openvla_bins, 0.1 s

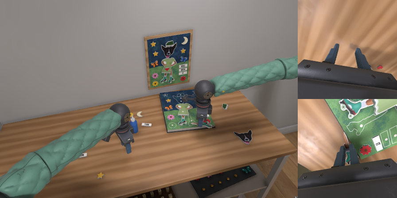R 258 121 1062, 6 78 62, 21 -62 75, 13. L -105 221 976, 6 77 63, -52 -51 69, 46. Base. Camera 835, -7 -78 -63

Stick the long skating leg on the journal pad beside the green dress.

125 123 134 130 151 147 21 116 135 120 129 128 127 108 128 128 128
